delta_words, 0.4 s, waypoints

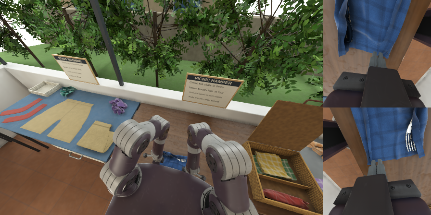R 182 917 160, 1 100 1, 31 -1 95, 6. L -28 920 244, 1 100 0, -30 1 -95, 5. Base. Head 15 48. Camera 963, 0 74 67, 100 0 0

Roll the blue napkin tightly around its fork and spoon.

R down 21 away 11 open 2 L right 10 down 20 away 18 tipaway 0 open 3 B500500500
